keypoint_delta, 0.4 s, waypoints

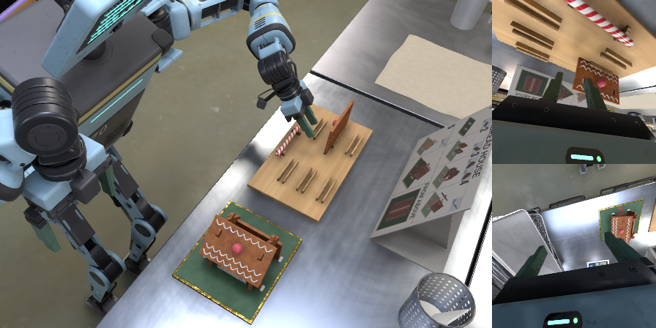R -210 618 402, 1 100 0, 52 0 86, 110. L 243 928 919, 57 80 -19, 26 4 96, 42. Base. Camera 1045, 5 77 64, 100 -7 0

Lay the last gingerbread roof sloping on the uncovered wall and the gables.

R500500500 L548531604524477450493481463 B500500500
